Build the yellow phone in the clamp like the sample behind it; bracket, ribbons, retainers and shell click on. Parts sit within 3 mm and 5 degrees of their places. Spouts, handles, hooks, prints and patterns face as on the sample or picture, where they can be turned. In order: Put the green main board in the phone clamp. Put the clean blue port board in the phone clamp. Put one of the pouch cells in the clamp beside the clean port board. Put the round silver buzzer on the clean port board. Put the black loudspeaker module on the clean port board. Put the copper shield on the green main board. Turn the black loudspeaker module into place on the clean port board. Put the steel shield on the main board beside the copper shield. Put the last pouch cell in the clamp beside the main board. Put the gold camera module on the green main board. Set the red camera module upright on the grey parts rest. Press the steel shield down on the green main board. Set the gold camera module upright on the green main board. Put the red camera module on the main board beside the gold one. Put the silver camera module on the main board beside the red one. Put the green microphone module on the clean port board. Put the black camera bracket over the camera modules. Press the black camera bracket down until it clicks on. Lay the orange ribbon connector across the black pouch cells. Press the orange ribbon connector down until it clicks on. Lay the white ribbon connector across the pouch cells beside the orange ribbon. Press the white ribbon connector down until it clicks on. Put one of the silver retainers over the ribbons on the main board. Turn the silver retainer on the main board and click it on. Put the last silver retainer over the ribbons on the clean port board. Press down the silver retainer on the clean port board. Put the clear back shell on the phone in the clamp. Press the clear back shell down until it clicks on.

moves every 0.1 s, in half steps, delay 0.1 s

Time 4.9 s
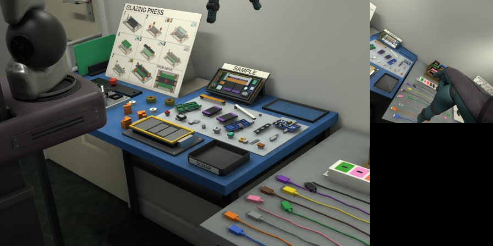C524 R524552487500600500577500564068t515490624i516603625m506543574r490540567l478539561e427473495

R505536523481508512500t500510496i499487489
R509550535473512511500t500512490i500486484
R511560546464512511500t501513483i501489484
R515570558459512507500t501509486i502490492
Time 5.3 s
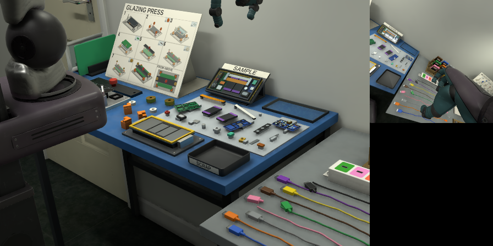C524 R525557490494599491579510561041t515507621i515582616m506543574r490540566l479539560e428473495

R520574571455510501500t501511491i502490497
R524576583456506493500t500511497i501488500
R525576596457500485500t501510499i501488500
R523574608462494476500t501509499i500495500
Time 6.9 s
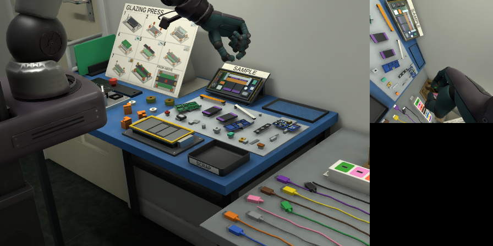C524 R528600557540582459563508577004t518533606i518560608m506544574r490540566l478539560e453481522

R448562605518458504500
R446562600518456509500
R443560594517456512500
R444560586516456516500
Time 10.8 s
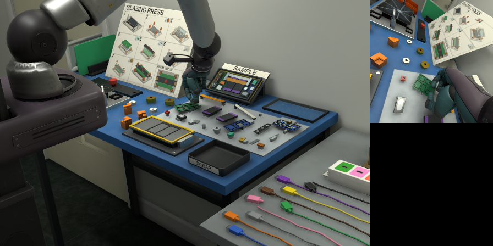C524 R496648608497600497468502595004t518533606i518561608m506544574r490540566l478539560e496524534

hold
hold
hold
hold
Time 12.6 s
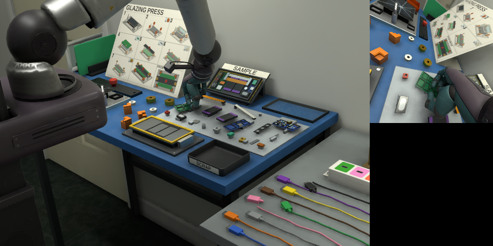C524 R496652608497600497467502595004t518533606i518561607m506544574r490540566l478539560e497527536

Ri500496501
Rt500498500
Rt500500499i500499499
Rt501503498i501497498m500500497r500500497l501500498
Rt501505497i501496497
Rm500500497r500500497l501500497
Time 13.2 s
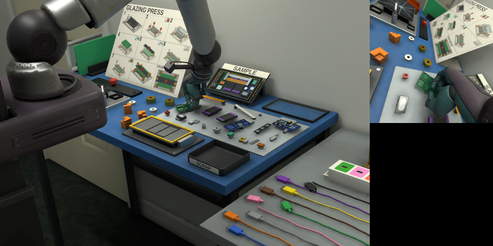C524 R496652608497600497467502595001t518535606i519557607m506544574r490540565l479539559e497527536

R499500497t500506498i501494498m500500497r500500497
R499494496m500500497l501500498
R496484492m500500497r500500497l500500498
R489472483500494500500t500506497m500500497r500500497l500500498
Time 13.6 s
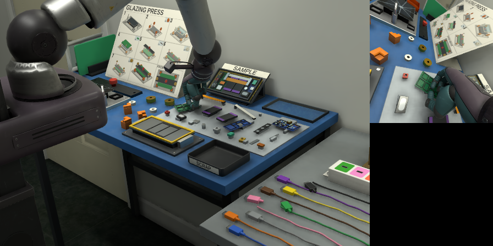C524 R496652608497600497467502595001t518535606i519557608m506544569r490540562l479539556e497527536

R478462473500490500500
R462458452500480500500t501505497i501496497m500500497r500501497l500501498e483450481
R447460434500474500500t501503498i500497498m500500497l500501498e484448473
R436466418500466500500i500498498m500500498r500501499
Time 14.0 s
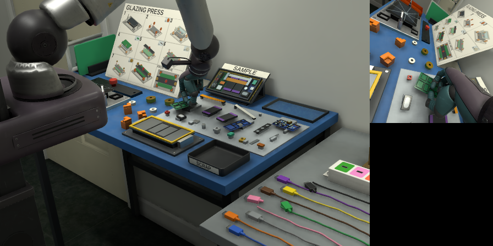C524 R493647604498600497463502593000t517535607i519557608m506544566r490540559l479540554e495522534

R428474409500462500500i500498499m500500501r500502500
R424484403500460500500r500501501l500500501
R422494402499460502500t500502499e492470474
R429502413499464502500t500503499
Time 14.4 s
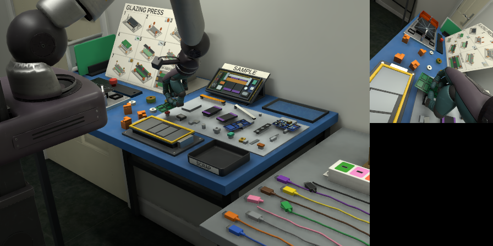C524 R483643591499600497446502584001t518535606i519557608m506544565r490542558l478541553e493514528

R439506425499470502500t500503499i500497499l501500500
R454512443500478500500t500503499i500497499m500500499r499501499l501501499
R471512462500486500500t499502501i500497501m500499509r500498508l501498506
Rt499502502i500497502r500498508
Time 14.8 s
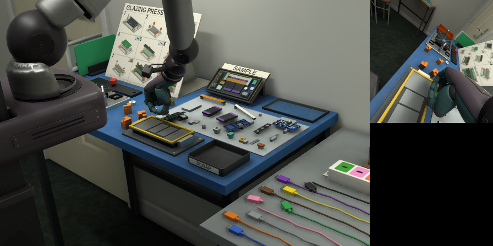C524 R472643578499600496431502573000t518539605i519554606m506544566r490542558l479541553e493512525

R494504494t500502502i500498501
Rt500504501l500500502
Rt501502499i501497498m500501500r500501500
R501496498m500501499r500500499l500501499
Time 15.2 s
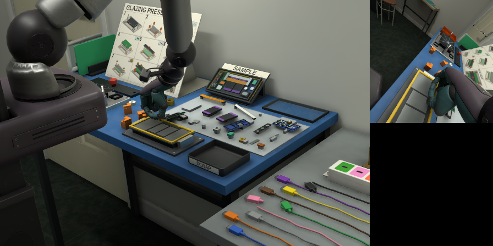C524 R471645576499600496429502571000t517540607i519552609m507543574r490540566l479539559e494512524

R504490501499502497500t500498498i500500498r500500499
R509486510495502496500t500495500i499506500l500501500
R517484519492504493500t500493501i499509500m500500501r500500501l500500501
R525486530487508489500t500494500
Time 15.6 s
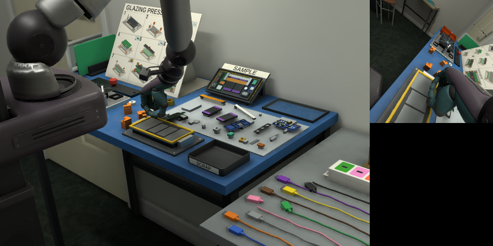C524 R471644576500600496430503571000t518539606i519553607m507544573r490540565l479539559e493511525

R534490542482510485500
R541496551477514481500
R548502557474514478500e407492607
R547510559475514476500e406508609
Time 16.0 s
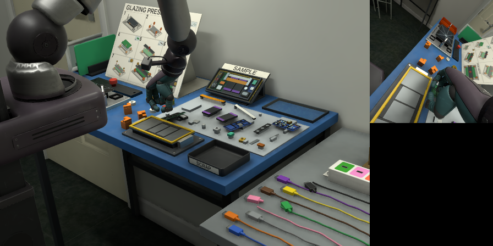C524 R476642582506599486434514574004t518533606i518561608m507544574r490540566l478539560e484508535

R543520553478514479500e413522603
R533528544483510483500e431532588
R524530528488508487500e456534565
R514526515
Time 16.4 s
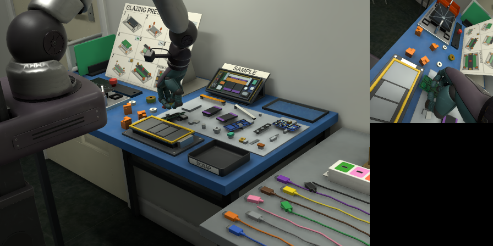C524 R484645590515595472442531575005t518533606i518561608m507544574r490540566l478539560e470510552

R507518505
hold
hold
hold
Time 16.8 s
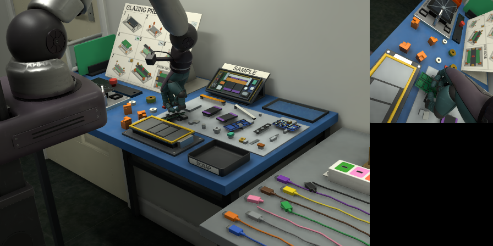C524 R486648593518593469445536575005t518533606i518561608m507544574r490540566l478539560e467513557

hold
R501502498
R501504498498500499500
R501506498
R501506498
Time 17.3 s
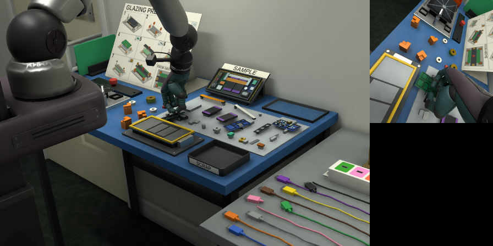C524 R486649593518593469445536575005t518533606i518561608m507544574r490540566l478539560e467514557

R501506498
R501506498
R499506497
R499504497
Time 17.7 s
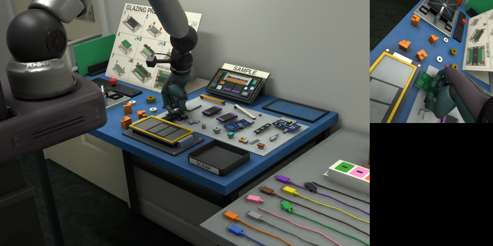C524 R486650593519593468445537575005t518533606i518561608m507544574r490540566l478539560e467515558

R499504497
Ri499501501
R501498498
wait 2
Ri499502501
hold
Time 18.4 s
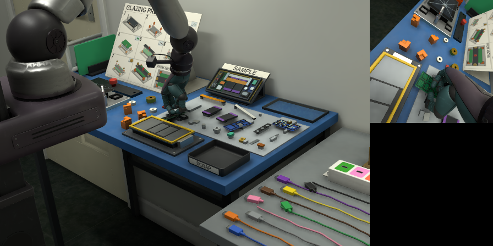C524 R486650593518593468445536575004t518533606i518560608m507544574r490540566l478539560e467515558

hold
Rt500503501i500498501
Rt500504500i500496500
Rt500504500i501495500
Rt500498500i501495500
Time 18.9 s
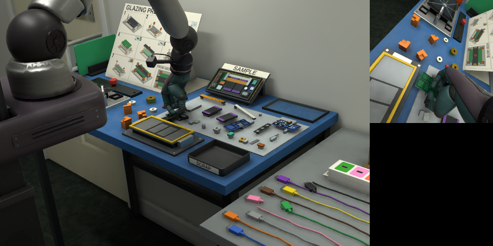C524 R486650593519593468445536575002t518535607i518559608m507544574r490540566l478539560e467515558

Rt500499499i500499499
R499500496t500502498i500498498m500500499r500500499l500500499
Rt501506497i501497497m500500497r500500497l501500497
Rt501506497i501495497
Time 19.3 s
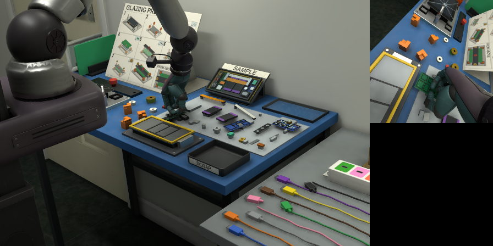C524 R486651593519593468445537575001t517534606i519557608m507544574r490540566l478539559e467515558

Rt501507497m500500497r500500497
Ri501494497m500500497r500500497l501500498
Rm500500497r500500497l500500498
R499492497m500500497r500500497l500500498
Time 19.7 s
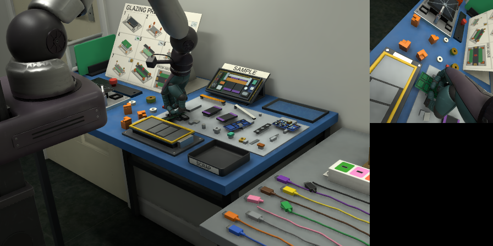C524 R486651593519593468445536575001t518535606i519557608m507544571r490540563l479539556e467515558

R499484497502500501500m500500497r500500497l500500498
R493468491503498503500
R487452483506496506500m500500497r500501497l500501498
R474444465513492511500
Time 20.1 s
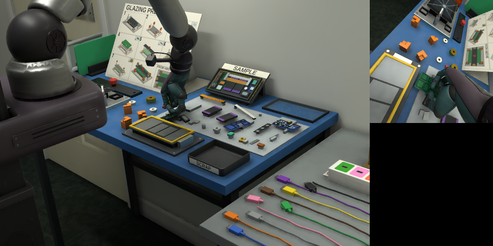C524 R486649593518593469444536575001t518535606i519557608m507544567r491540559l479539554e467514557

R461444448521488518500m500500497l500501498
R448460433526484522500e567458401
R442478424529482525500m500501498r499501499l500501499
R445500427527482525500
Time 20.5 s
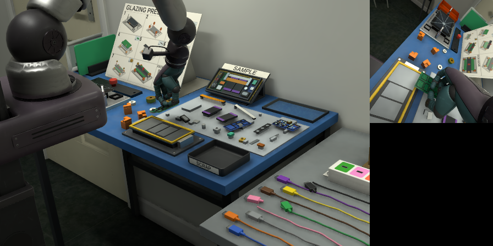C524 R480641586512597479438524574001t518535606i519557608m507544564r491541557l479541552e472505546

R452516438526484522500
R465528456520490516500r500502499
R476532472513494511500
R488526485
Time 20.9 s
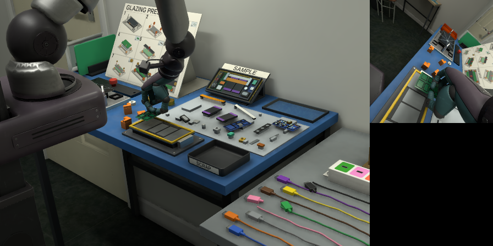C524 R472642577501600494429505570001t518535606i519557608m507545563r490542556l478541551e485507532

hold
R497506497
hold
hold
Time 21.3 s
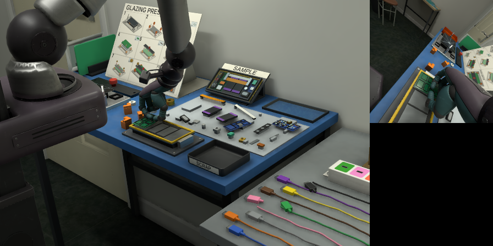C524 R470645575499600496428502570001t518535606i519557608m507545563r490543556l478542551e490511530

hold
R501502498497502501500
R500504500495504502500
R500508500495504502500
R500508500
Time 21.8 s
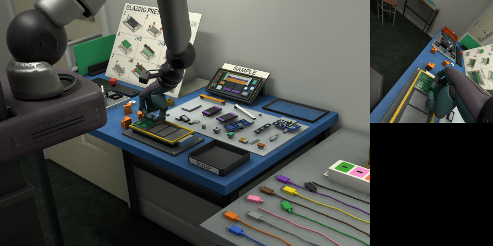C524 R470646575498600495429502571001t518535606i519557608m507545563r490543556l478542551e490511531

R501508498497502501500
R501506498
R499506497
R499506497
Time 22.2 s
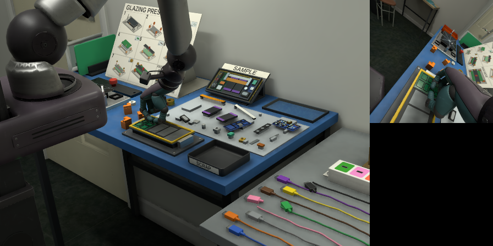C524 R470647575497600493430503571001t518535606i519557608m507545563r490543556l478542551e489512533

R499506497
R499506497i500497499
Rt499498503i499501503m500499505r500498505l501499504
Rt499501503i499499503m500499512r500497510l501498509
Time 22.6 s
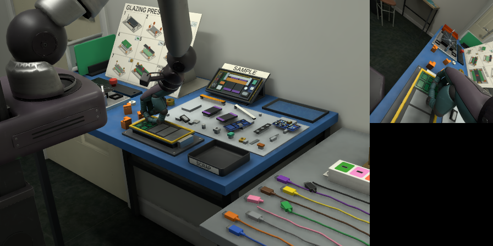C524 R470649575497600493430503571000t518540604i520552605m507545563r490543556l478541551e490513533

Rt499502502i500499502
R501500498t500503501
Rt500500499l500500501
Rt500503498i500497499m499500499r500500499l500500499
Rt500505497i501495497m500500497r500500497l500500497
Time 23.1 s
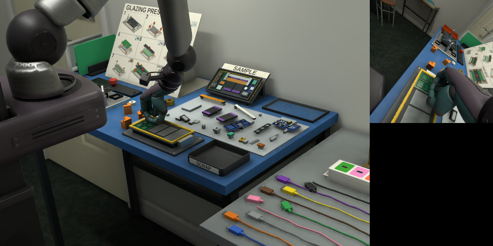C524 R470648575497600493430503571000t518539606i519551607m507544574r490540566l479539560e490513533

Rt501506497i501495497
R501500498m500500498l501500498
R508496496t500502498i500499499l501500500
R518490496500502500500t500496500i499506500m500500501r500500502l500500502
R538486494502504501500t500491502i499511501m500500502
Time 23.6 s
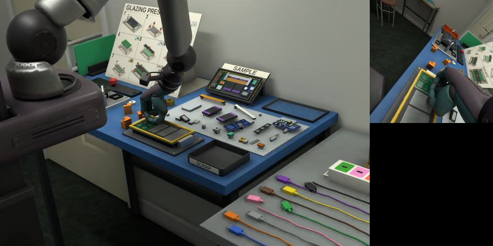C524 R470648575497600493430503571000t518540606i519551607m506544571r490540563l479539557e490513533

R560484492502506501500i499510501r500500502
R587486488503508499500t500495501i499507501m500500502r500500502l500500501
R607488487501510498500
R622492486501512498500e519512481
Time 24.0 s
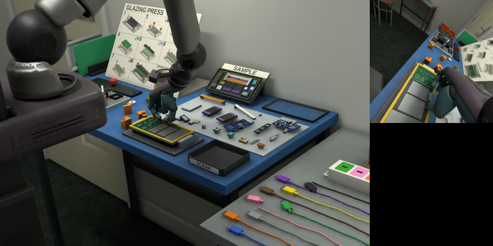C524 R478646574497600494432502573006t518532607i518562608m507544573r490540565l479539559e490512531

R628496486501514498500
R631500483503514499500
R631502483503514499500
R631504485503514499500
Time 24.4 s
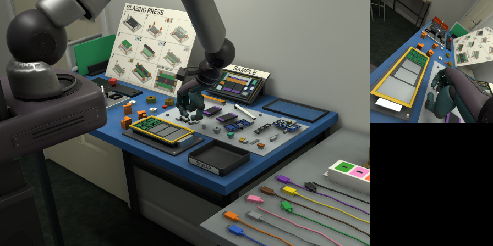C524 R499645573497600495438502578007t518532607i518563608m507544574r490540566l478539560e493514529

R629506484503514499500
R615510486501512498500e533546486
R598514488501510498500
R572518489
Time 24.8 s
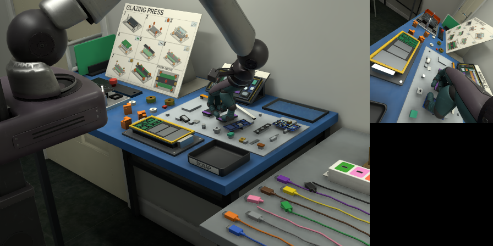C524 R519646570497600496444501583007t518532607i518563608m507544574r490540566l478539560e498521527

R547518493501504498500
R525514496
hold
R503502499
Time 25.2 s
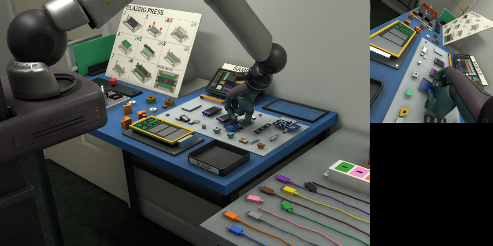C524 R529649569498600496446502584007t518532607i518563608m507544574r490540566l478539560e502527526

hold
hold
R498498499
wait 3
R497498501
hold
hold
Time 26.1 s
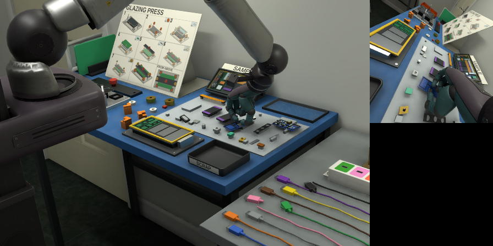C524 R530650569498600496446502584007t518532607i518563608m507544574r490540566l478539560e502527526

hold
hold
R499506497
R499512497502502501500
hold
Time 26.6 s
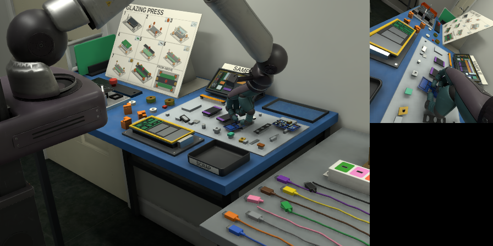C524 R530650570498600496446502584007t518532607i518563608m507544574r490540566l478539560e502527526

R499506497
hold
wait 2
Rt500505499i500496500
hold
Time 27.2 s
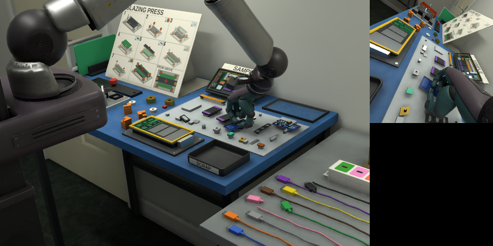C524 R530651569498600497447501585007t518532607i518563608m507544574r490540566l478539560e503528525

Rt500504500i500496500
Ri500496500
Rt500498500i500499500
Rt500500498i500497498m500500498r500501498l500500499
